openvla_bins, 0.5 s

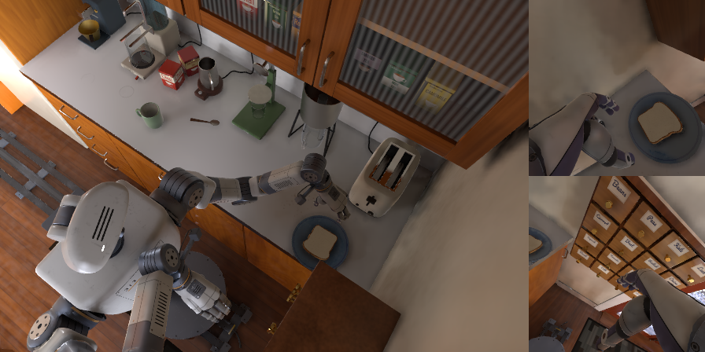R -148 321 985, -2 42 91, 83 52 -22, 96, tips 15 -12 123, 21 106 124, 4 106 125, -13 107 122, -28 104 102. L 222 122 1252, -3 41 91, -83 -52 21, 80, tips 15 1 124, 23 -94 125, 6 -94 125, -10 -40 67, -21 -39 60. Base. Camera 1376, 2 -42 -91

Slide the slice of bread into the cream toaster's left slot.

128 128 128 128 128 128 255 128 128 128 128 128 128 128 128 128 128 128 128 128 128 128 131 191 166 148 101 137 213 128 128 128 128 128 128 128 128 128 128 128 128 128 128 128 128 128 128
